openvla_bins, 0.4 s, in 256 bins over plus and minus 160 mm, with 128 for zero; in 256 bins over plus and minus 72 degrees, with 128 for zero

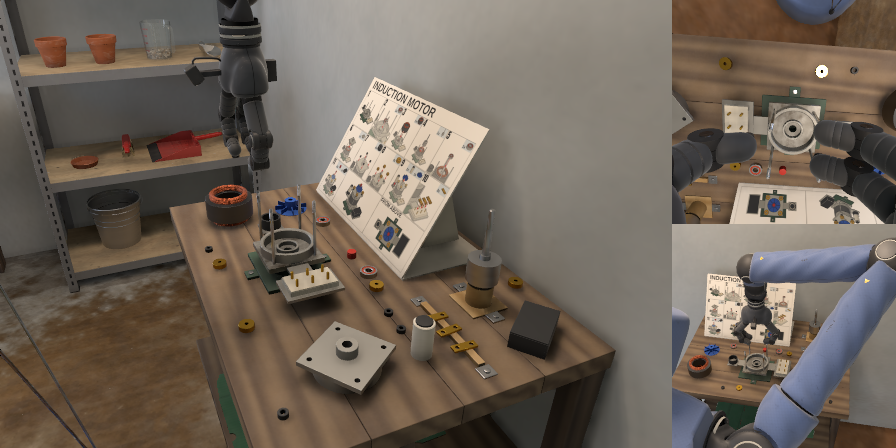R -138 -103 848, -1 89 46, -41 -42 81, 44, tips 0 -34 159, 15 33 160, -15 33 160. Base. Camera 542, 0 -88 -47

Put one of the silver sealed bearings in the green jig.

126 131 129 128 128 128 73 128 128 128 128 128 128 128 128 128 128 128 128
